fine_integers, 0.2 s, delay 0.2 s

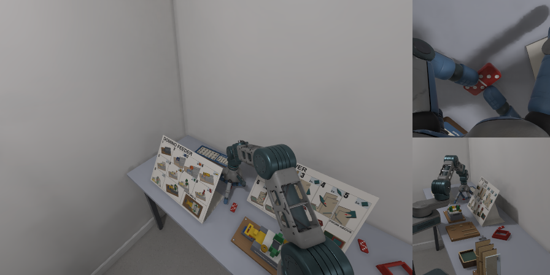R 614 217 17, 0 0 -100, 6 100 0, 16, tips 0 -18 127, 114 0 147, 0 17 127, -113 0 147. Base. Camera 24 188 778, 78 23 -58, 29 -96 0
61369,21685,1733,-953,-31379,-19,1594,0,-1759,12718,11362,0,14655,0,1735,12715,-11349,0,14681,0,0,0

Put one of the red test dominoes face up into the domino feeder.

61346,21660,1939,-953,-31358,-1,111,0,-1570,12616,10374,0,15268,0,1391,12461,-10382,0,15275,8,0,-2
